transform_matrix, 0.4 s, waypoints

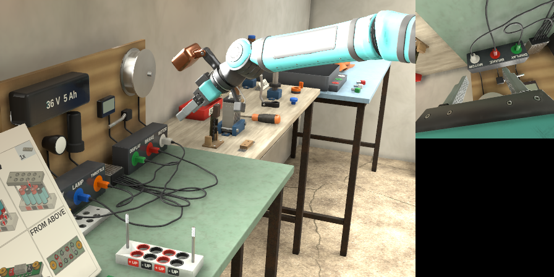R 730 -263 145, 70 -6 -71, 8 100 0, 77. Camera 242 1153 587, 28 -90 -33, -95 -30 3
matrix: -0.709 0.081 0.700 0.730 0.058 0.997 -0.056 -0.263 -0.703 0.001 -0.711 0.145; gripper: 0.077

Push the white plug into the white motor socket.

done
